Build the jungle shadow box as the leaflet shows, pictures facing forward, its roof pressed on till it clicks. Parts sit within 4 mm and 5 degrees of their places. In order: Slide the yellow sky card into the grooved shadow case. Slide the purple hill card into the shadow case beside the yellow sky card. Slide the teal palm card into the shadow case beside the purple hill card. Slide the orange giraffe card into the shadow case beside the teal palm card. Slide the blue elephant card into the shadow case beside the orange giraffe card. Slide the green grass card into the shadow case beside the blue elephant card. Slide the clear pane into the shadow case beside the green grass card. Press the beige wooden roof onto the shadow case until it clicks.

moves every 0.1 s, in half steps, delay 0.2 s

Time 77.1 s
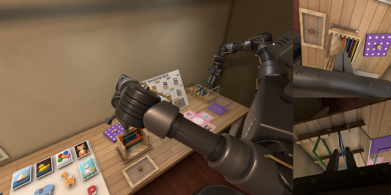C533 R629658525476596484554499416019e678568485 L466651382499600499445500584001e490564328

R500502500
hold
hold
hold
R500500500500500500482 L500500500500500500517
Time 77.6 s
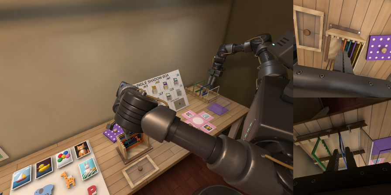C533 R629659525476596484554499416019e678569485 L466656382499600499445500584001e490566328

hold
hold
hold
R500496500 L500496500
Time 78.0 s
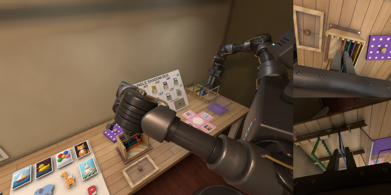C533 R629659525476596484554499416003e678569485 L466656382499600499445500584018e490566328

R502478500 L502480500502500500500
R501456498500502500500 L502458500
R500432498 L506436501504500501500
R500416498 L512422505507502503500
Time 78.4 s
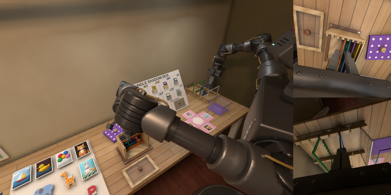C533 R629655525475596484554500416001e679567484 L466652383500600500445500584018e490564327

R497400495502500501500 L521414511509502504500
R493390489505500505500 L526414514512500507500
R485388481510500508500 L531412517514500509500
R479390472516500508500 L535412518514500509500e519446469
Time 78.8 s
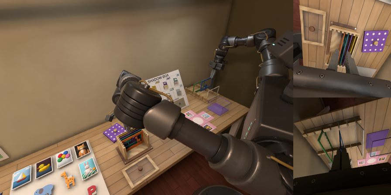C533 R628639524474596485553501415001e680557480 L469638384497600505446494584018e493555322

R472396461519500512500 L535414518514500509500e522448472
R465402457522500513500 L536416520514500509500e523452474
R459410448522500515500 L538418522514500509500e523458476
R453416439522500513500 L543420525514500509500e526458481
